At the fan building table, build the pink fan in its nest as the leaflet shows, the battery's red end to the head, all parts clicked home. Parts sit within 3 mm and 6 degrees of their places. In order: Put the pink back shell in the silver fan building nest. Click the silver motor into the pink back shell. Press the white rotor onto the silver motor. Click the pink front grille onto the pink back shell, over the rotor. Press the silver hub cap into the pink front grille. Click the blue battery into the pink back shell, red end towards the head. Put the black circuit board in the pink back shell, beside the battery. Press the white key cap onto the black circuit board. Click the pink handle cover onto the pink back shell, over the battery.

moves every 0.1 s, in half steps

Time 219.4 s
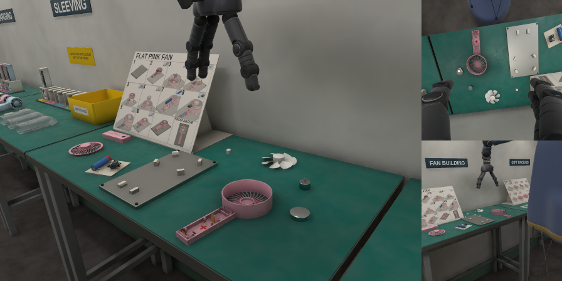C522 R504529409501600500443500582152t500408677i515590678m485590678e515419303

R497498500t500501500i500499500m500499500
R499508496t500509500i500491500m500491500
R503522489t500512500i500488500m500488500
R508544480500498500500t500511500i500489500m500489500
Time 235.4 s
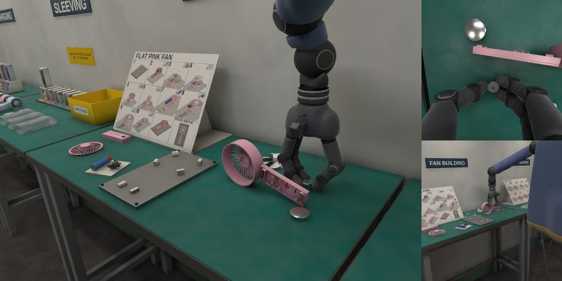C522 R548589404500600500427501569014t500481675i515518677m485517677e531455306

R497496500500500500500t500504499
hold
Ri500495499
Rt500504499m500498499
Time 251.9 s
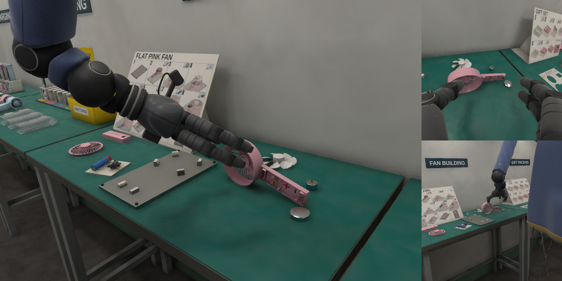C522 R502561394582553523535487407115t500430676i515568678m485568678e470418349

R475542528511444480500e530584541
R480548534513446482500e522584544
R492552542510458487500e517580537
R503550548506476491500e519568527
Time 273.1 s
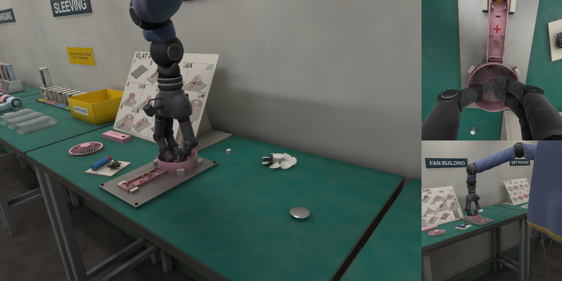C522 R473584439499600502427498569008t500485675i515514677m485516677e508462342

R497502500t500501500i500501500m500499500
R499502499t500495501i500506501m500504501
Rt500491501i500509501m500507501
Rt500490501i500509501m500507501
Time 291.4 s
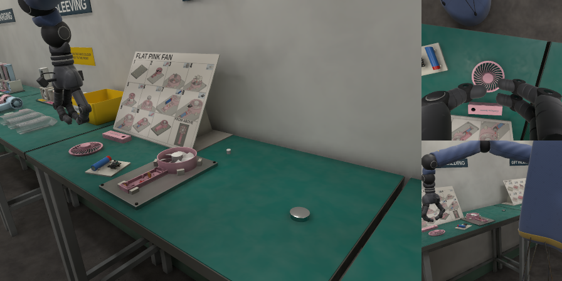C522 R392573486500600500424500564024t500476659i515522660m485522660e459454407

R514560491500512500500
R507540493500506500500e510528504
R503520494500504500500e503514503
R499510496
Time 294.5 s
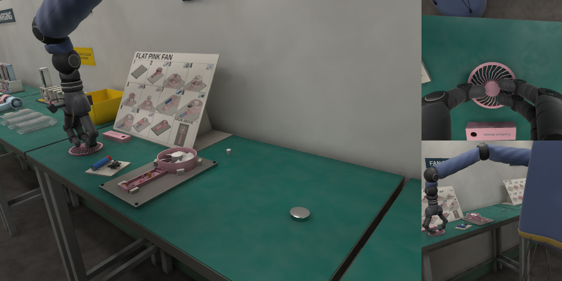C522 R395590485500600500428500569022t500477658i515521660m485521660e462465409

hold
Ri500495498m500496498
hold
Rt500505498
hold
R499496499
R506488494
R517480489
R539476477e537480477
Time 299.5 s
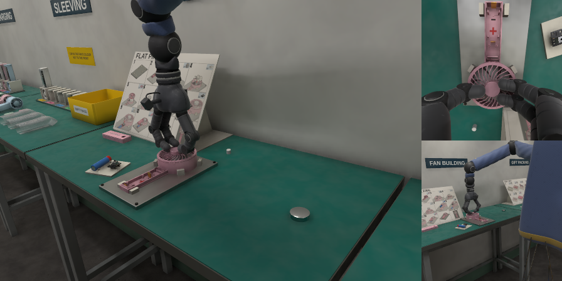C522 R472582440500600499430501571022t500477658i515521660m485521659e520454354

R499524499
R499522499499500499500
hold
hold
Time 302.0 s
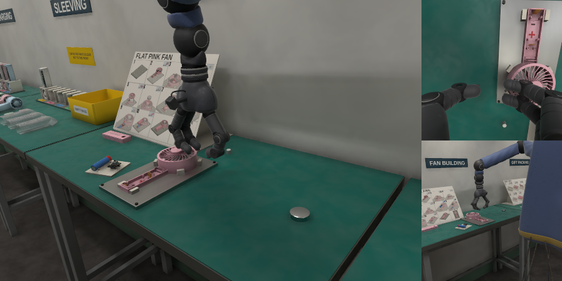C522 R491578423500600499429501570040t500468659i515530660m485530660e530451332

R572502427e533512409
R574502427500500500500e529512411
R573500429e526514411
R574500427e525514406
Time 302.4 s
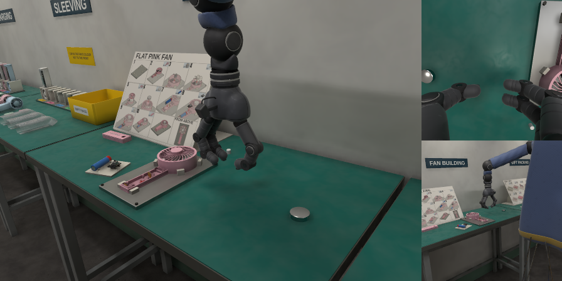C522 R505579409499600499429500570040t500468659i515530660m485530660e536453312

R573502426501498499500e519518409
R572502427e516518412
R573502426e513522412
R572504427e511524418
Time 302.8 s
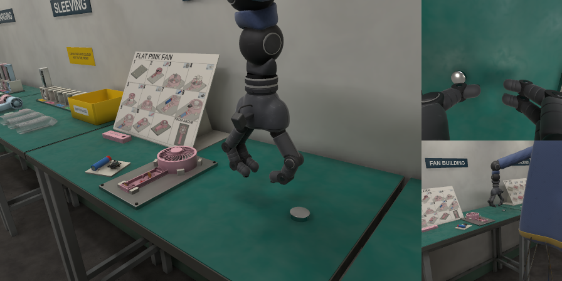C522 R520580394500600500428499569040t500468659i515530660m485530660e539457292

R569510433e509526425
R562514440e507524436
R541520459
R520520477
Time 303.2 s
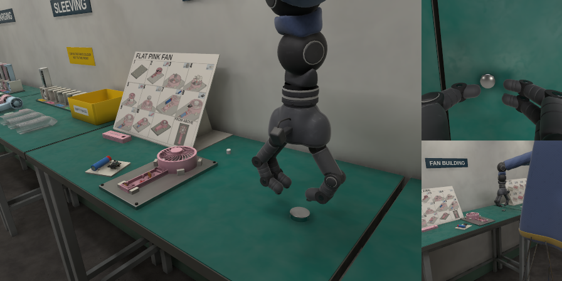C522 R535584380499600500428499569040t500468659i515530660m485530660e541461278

R507514490
R501506496
R499500499
hold
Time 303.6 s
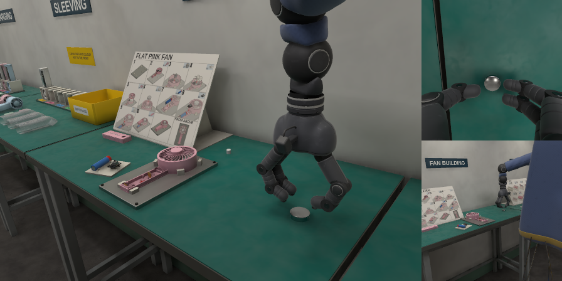C522 R536586378500600500428500569040t500468659i515530660m485530660e541463277

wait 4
R499496501
hold
hold
hold
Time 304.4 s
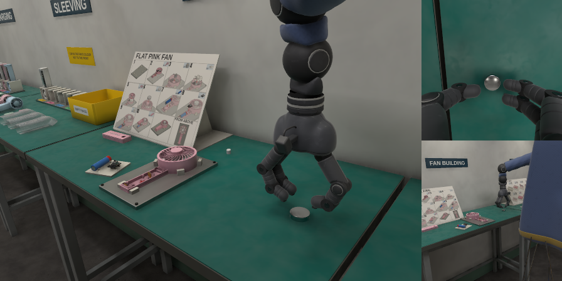C522 R537586378500600500428500569040t500468659i515530660m485530660e541463278

R496510499t500503500i500499500m500499500
R494522500t500505499i500498499m500497499
R494528500t500503500i500499500m500499500
R494526500t500503499i500499499m500498499
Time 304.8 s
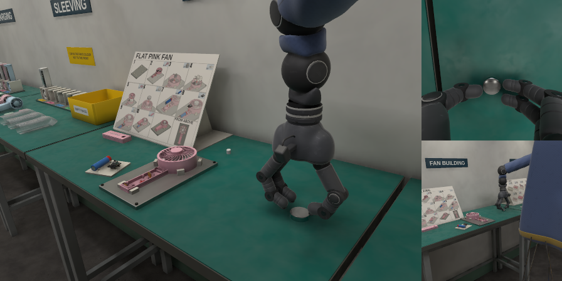C522 R536590379500600500428500570035t500472658i515529659m485529660e541465279

R496516499t500503499i500498499m500498499e506524494
Rt500504499i500497499m500497499e504518493
hold
Rt500501501i500498501m500497501
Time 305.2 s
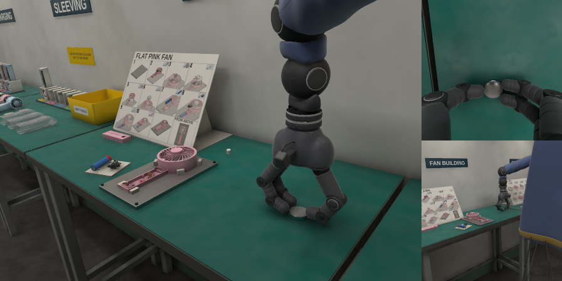C522 R536593378500600500428500570029t500475657i515527659m485526659e542467278

Rt500501501i500497501m500496501
Rt500497501i500497501
Ri500496501m500501500
Rt500497500i500496500
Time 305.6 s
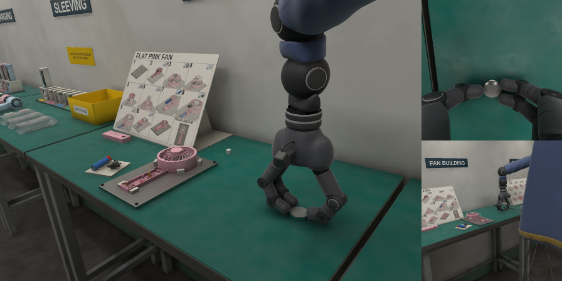C522 R536593378500600500428500569029t500473658i515523660m485524660e542467279

Ri500495500
Ri500495500
Ri500499500
Rt500503499m500498499
Rt500506499i500499499m500497499
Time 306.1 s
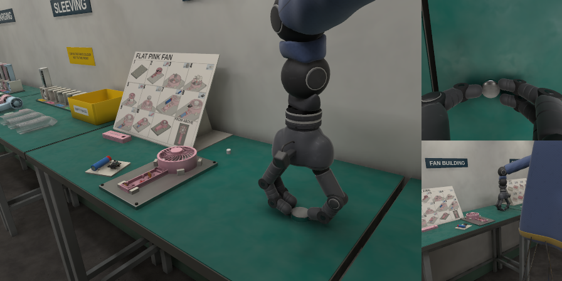C522 R536593378500600500428500570029t500472658i515521660m485526660e542467279

Rt500506498i500497498m500496499
Ri500496498
Ri500495497m500497499
Rt500503499i500496498m500498499
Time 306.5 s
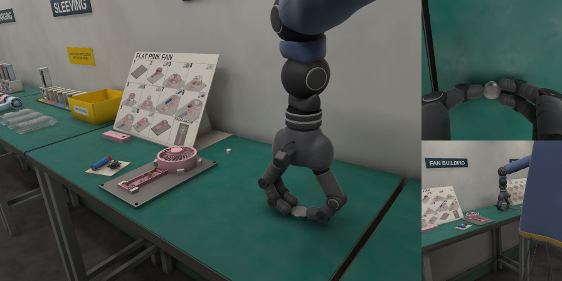C522 R536593378500600500428500570027t500474658i515522660m485524659e542467279

hold
R497494500
R492488506
R483478514
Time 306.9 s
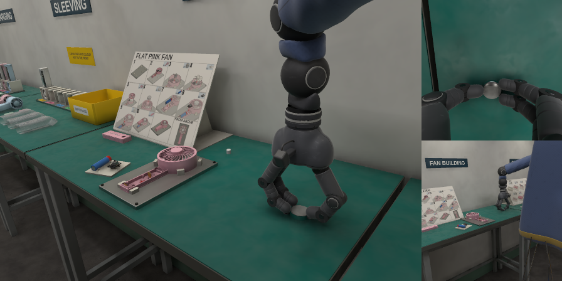C522 R536592379500600500428500570027t500474659i515522660m485524659e542467279

R465474530
R448472547e496480550
R434474561e493474569
R424476569e492478576
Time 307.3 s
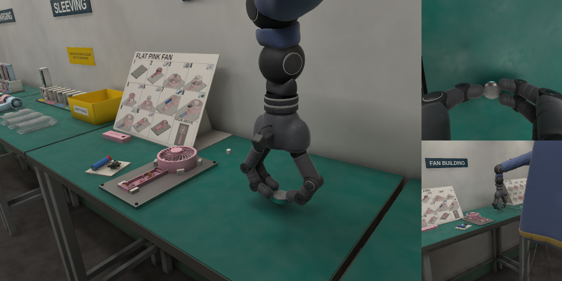C522 R526587388500600500428500570027t500474659i515522660m485524659e541462289

R420478570e491484581
R423480570e489486579
R424478571e485484581
R423480570e482486584
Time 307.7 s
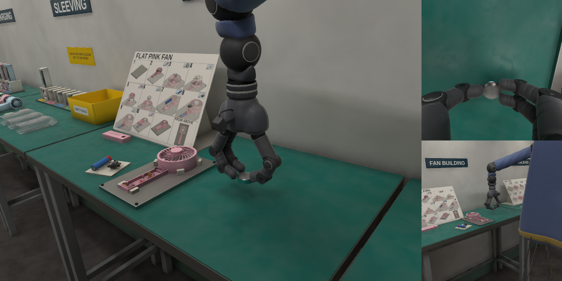C522 R511583403500600500428500570027t500474659i515522660m485524659e538458307

R423480570e479490584
R423480570501498501500e477488581
R423480570e472490582
R423480570e470490582
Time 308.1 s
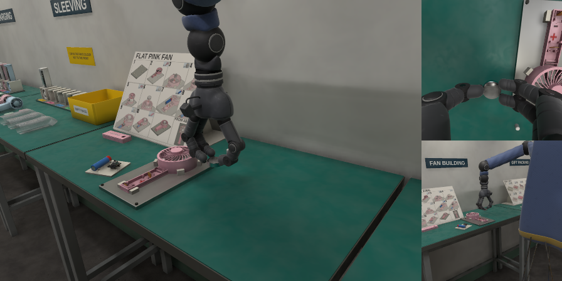C522 R495579418500600500428500569027t500474659i515522660m485524659e532454326

R423480570e467494582
R423482570e465494581
R426486564e464494577
R434490559
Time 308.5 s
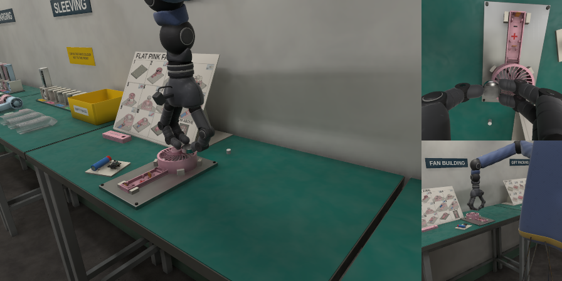C522 R481576431500600500428500569027t500474659i515522660m485524659e525451343

R452498543
R470506524
R483506511
R492502506
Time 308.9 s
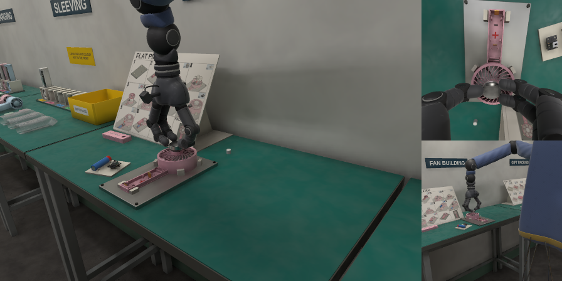C522 R472577439500600500428500569027t500474659i515522660m485524659e521452351

hold
R497498500
hold
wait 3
R497498497
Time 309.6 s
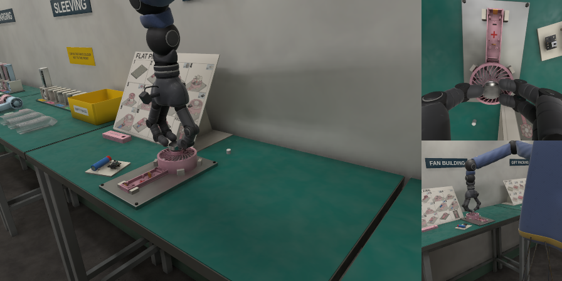C522 R472577440500600500428499569027t500474659i515522660m485524659e521453351

hold
hold
R499498499
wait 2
R497504503499500499500
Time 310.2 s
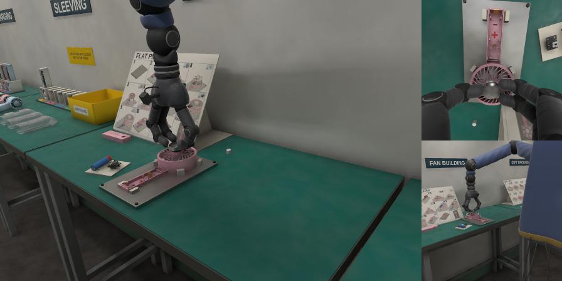C522 R472578439500600500428499569027t500474659i515522660m485524659e521453351

R499512504497500497500
R497514503497500497500
R497512500
hold
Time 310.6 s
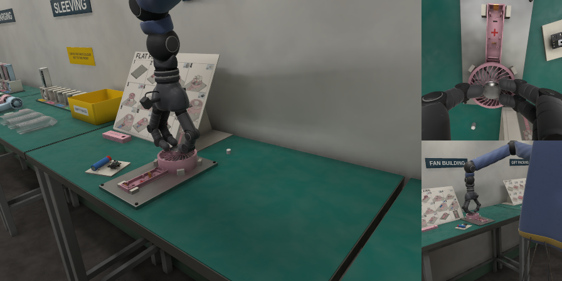C522 R472581440501600499428501569027t500474658i515522660m485524659e520454354

hold
R497500500
hold
Rt500506498i500495499m500496499
R497504500t500510495i500491497m500493497
R497508500t500515492i500487494m500489495
R497512500
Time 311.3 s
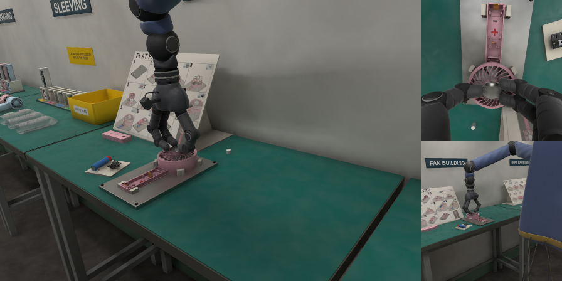C522 R472581440501600499428501569027t500474658i515522660m485524659e520455354

R499516499t500516492m500488495
R499518499i500487495
R499522499t500516493m500489496
R497524500
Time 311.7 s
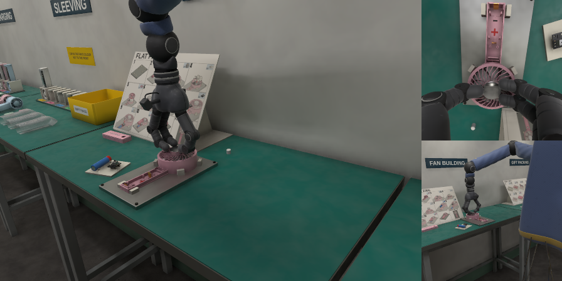C522 R472581440501600499428501569027t500474658i515521659m485524659e520455354

R499528499
R499528499
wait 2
R499514499
R499502499t500512496i500490497m500491497e499500501
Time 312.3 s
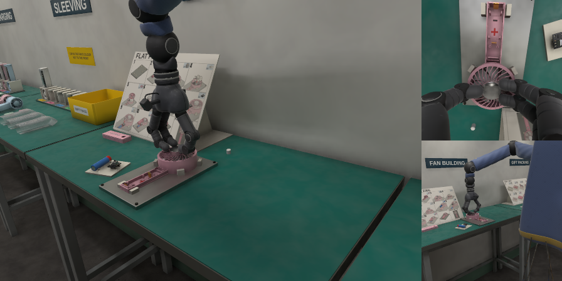C522 R472581440501600499428501569027t500473657i515521659m485524659e520456354

R499500499t500504499i500496499m500497499e499494499
Rt500499500i500500499m500500499
Rt500497499i500502499m500502499
Rt500496500i500504500m500504500
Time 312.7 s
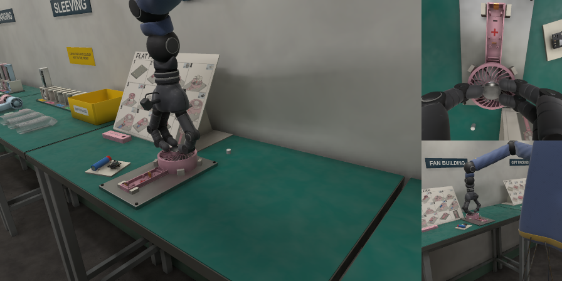C522 R472581440501600499428502569028t500473657i515522659m485524659e519454354

Rt500496500
Rt500499501i500505501
Rt500500501i500504501
Rt500500501m500501501
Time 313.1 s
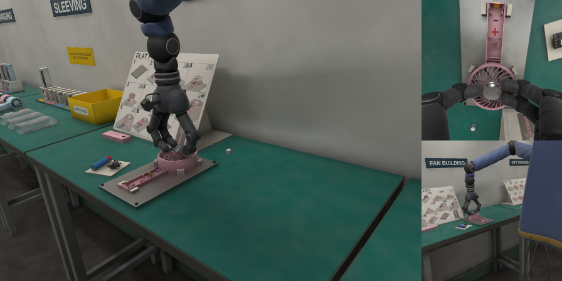C522 R472582440501600499428501569035t500470658i515527659m485528659e520454354

Rm500501501
R497494500
R497480500i500501500
R497464500
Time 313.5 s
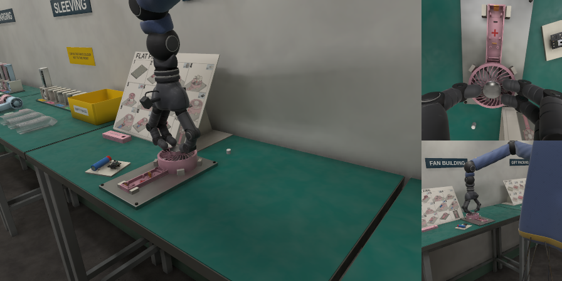C522 R472579440501600499428501569037t500470658i515528660m485528660e520453354

R497450500
R497446500
R496456499
R497470500
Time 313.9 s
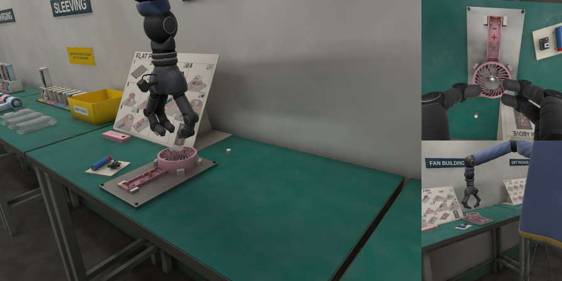C522 R472571440501600499428501569037t500470658i515529660m485528660e519449351

R497484500
hold
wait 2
Rt500498503i500503503m500503503
Rt500486513i500515513m500516513
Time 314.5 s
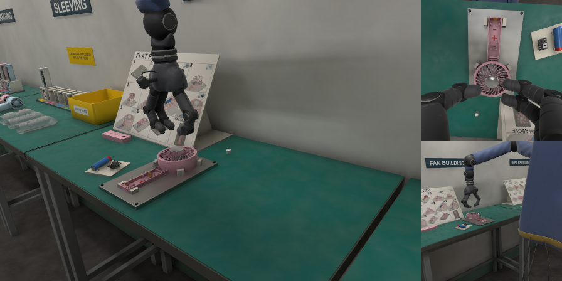C522 R472569440501600499428501569037t500469658i515529660m485528660e519448351

Rt500466519i500538519m500538519
Rt500447515i500547516m500547516
Rt500458507i500541506m500541506
Rt500474500i500523500m500523500
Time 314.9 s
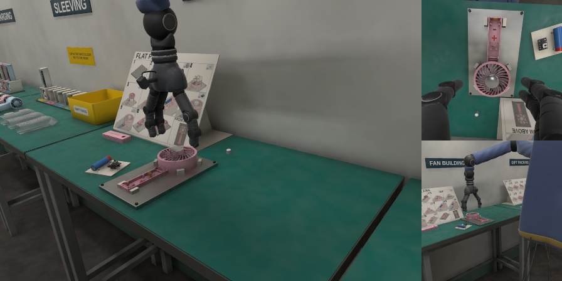C522 R472569440501600499428501569134t500420679i515577680m485576680e519448351

Rt500488498i500514498m500514498
hold
hold
R494498500t500508500i500490500m500491500
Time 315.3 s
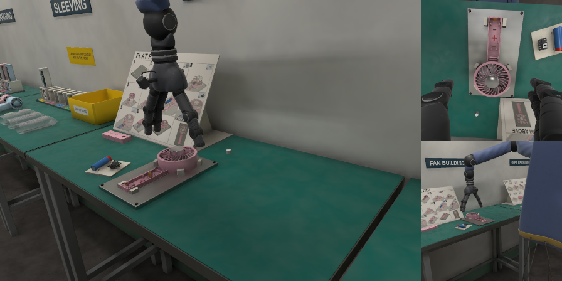C522 R472569440501600499428501569152t500408677i515590678m485590678e519448351

R490498501t500512500i500488500m500488500
R486500503i500489499m500489499
R484500502t500508499i500490499m500490499
R482500502500498500500t500507500i500489500m500489500
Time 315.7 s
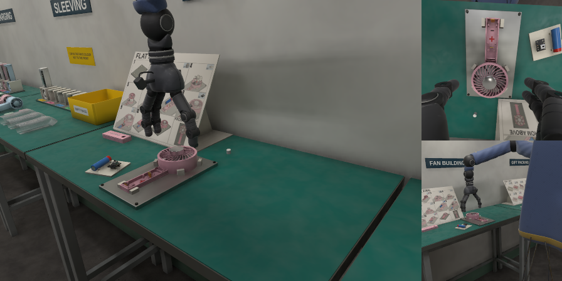C522 R470569441501600499428501569135t500420677i515577678m485577678e518448352

R479500502t500506499i500488500m500488500
R476500502500496500500t500507499i500488500m500488500e490500516
R475500503t500507499i500488500m500488500e490498516
R470500504501496499500t500508500i500488500m500488500
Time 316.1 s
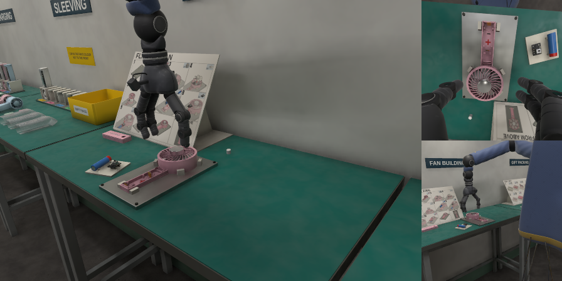C522 R466570441501600499426502567109t500430676i515562678m485562678e516447355

R468502505501496499500t500508500i500488500m500488500
R466504506500494500500t500509500i500488500m500488500
R466504506500494500500t500509500i500488500m500488500
R465502505500494500500t500510500i500488500m500488500
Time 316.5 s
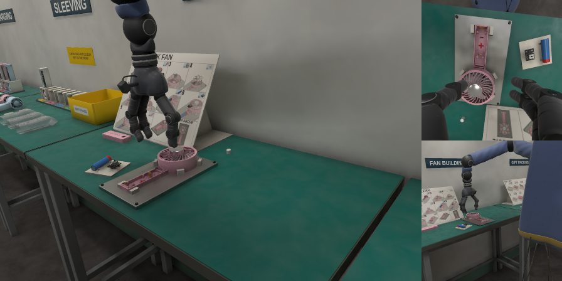C522 R459571443501600499424502564085t500440676i515547678m485548678e514448359

R465500505501494501500t500510500i500488500m500488500
R463502506501492501500t500510500i500488500m500488500
R463502506500492500500t500512500i500488500m500488500e485502521
R463502506500494500500t500512500i500488500m500488500e483502523
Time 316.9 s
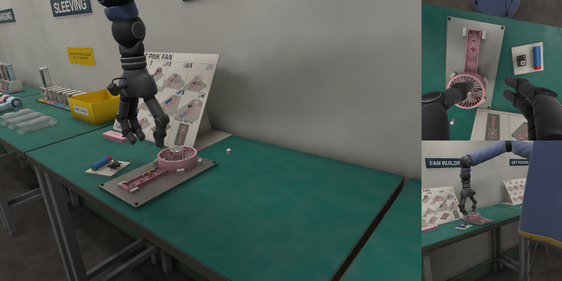C522 R453572444501600500421501561063t500450676i515535678m485535678e511448363

R465502505500494500500t500512500i500489500m500489500e486502520
R465502505500492500500t500512500i500495500m500495500e487504518
R465504505500492500500t500512500i500496500m500496500e486506520
R465504505500492500500t500512500e486506520
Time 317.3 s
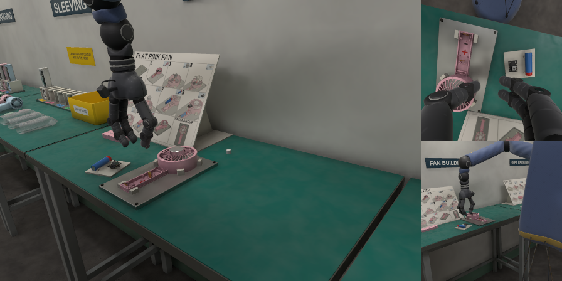C522 R445573445501600499417501556035t500467677i515524678m485524678e507448368

R465502505500494500500t500503499i500496499m500496499
R463502506501494501500t500512496i500488497m500488497
R463504506501492501500t500502500i500499500m500498500
R465504505500492500500t500512497i500493498m500493498
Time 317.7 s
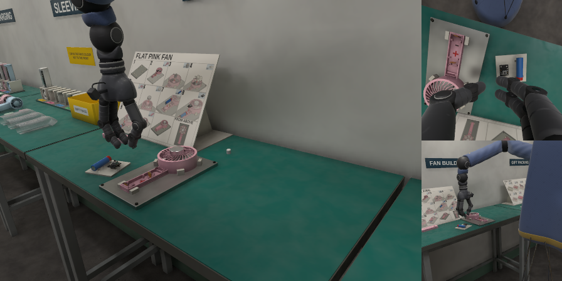C522 R438574446501600500414501552017t500478674i515517676m485517677e504449372

R465502505500494500500t500498502i500506501m500506501
R463502506500494500500i500505501m500505501
R465504505500494500500
R465504505500494500500t500498501e483502520
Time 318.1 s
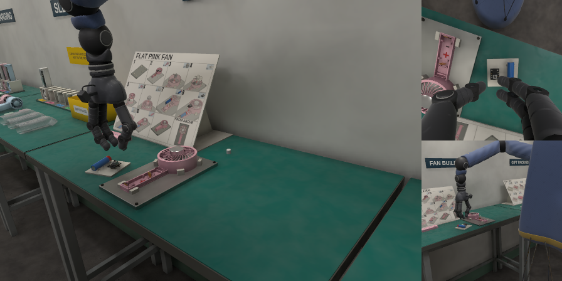C522 R431575448501600500412501548023t500476676i515522678m485521678e500450377

R465504505501494501500e482500519
R466504506501494501500e485506519
R469506503500496500500
R472504503500496500500
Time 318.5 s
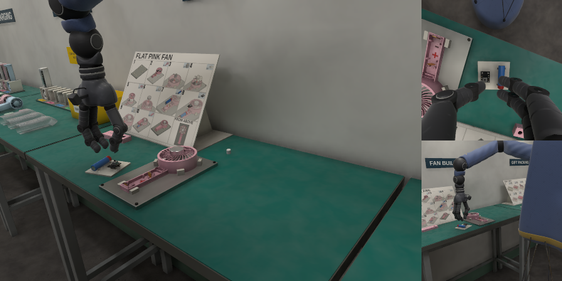C522 R425577449500600500410500544024t500476676i515522678m485522678e496450381

R475506503
R479506504500498500500
R480506503500498500500
R484506502
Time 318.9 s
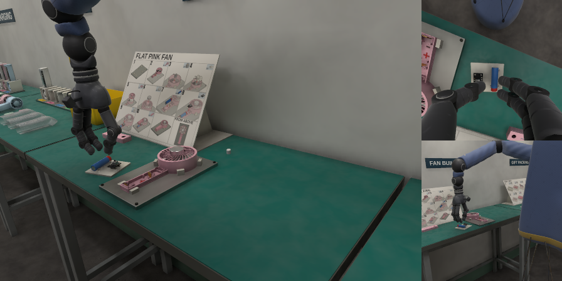C522 R420578450500600500409500542024t500476676i515522678m485522678e494451384

R489508500
R492506500
R494504500
R497502500
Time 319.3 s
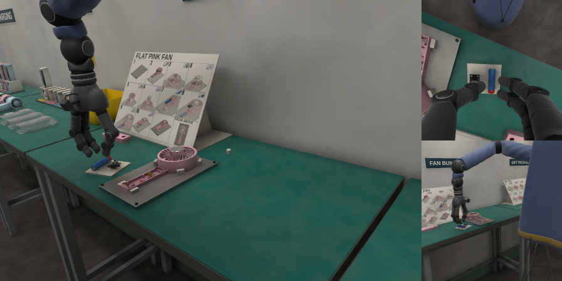C522 R418580450500600500409500542024t500476676i515522678m485522678e493452385

hold
hold
hold
hold
R496512499500498500500t500501500i500499500m500499500
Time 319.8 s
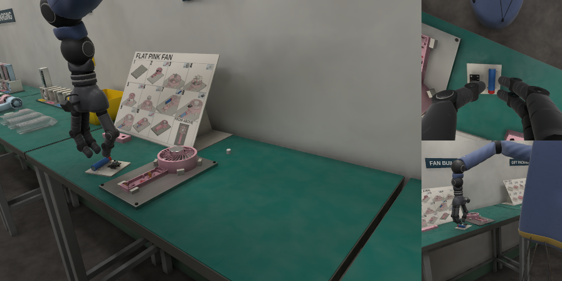C522 R418580450500600500409500542024t500476676i515522678m485522678e493453385

R496526499500496500500t500504498i500497499m500497499
R499534499t500501500i500499500m500499500
R497530500t500503499i500498499m500498499e501520507
R497516500t500505499i500496499m500496499
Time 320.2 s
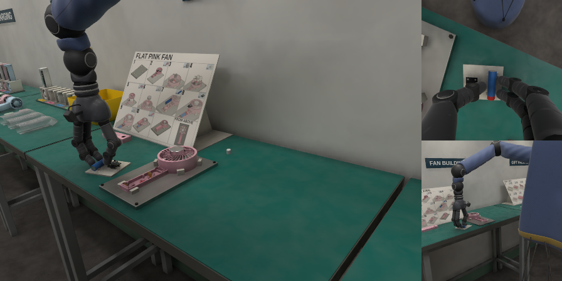C522 R418587450500600500409500541020t500478676i515521677m485520677e493457387

Rt500498501i500501501m500501501
R497498497t500500501i500500501m500500501
Rt500500501i500499501m500499501
Rt500504500i500496500m500496500
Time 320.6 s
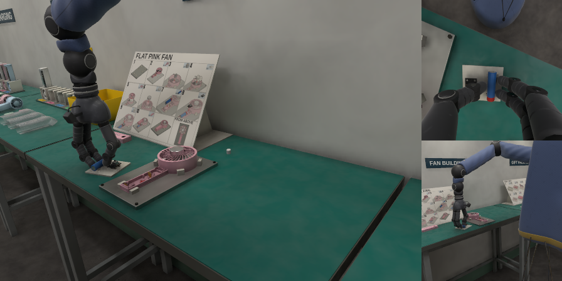C522 R418588450500600500409500541018t500479676i515520678m485520678e493457387

Rt500504500i500495500m500495500
Rt500504500i500495500m500495500
Rt500501499i500499499m500499499
Rt500504498i500497498m500497498
Rt500507497i500495498m500495498
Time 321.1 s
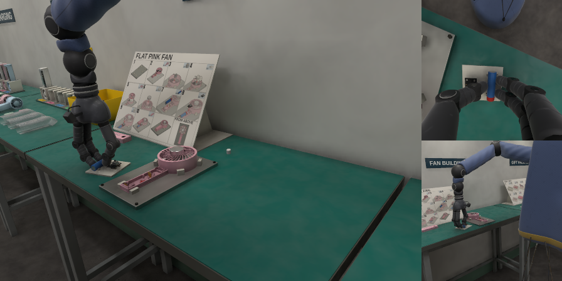C522 R418588450500600500409500541014t500481676i515517678m485517678e493457387

Rm500495498
hold
Rt500507497m500494498
Ri500495498
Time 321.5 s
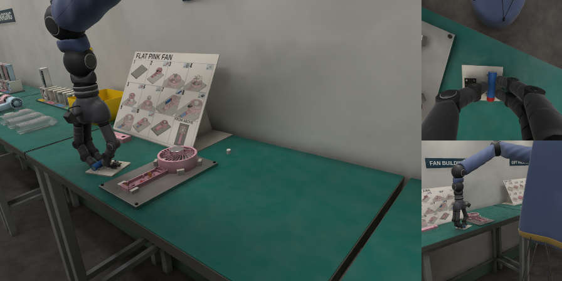C522 R418588450500600500409500541013t500482676i515517678m485517678e493457387

hold
Rt500507498
R497490500
R497474500
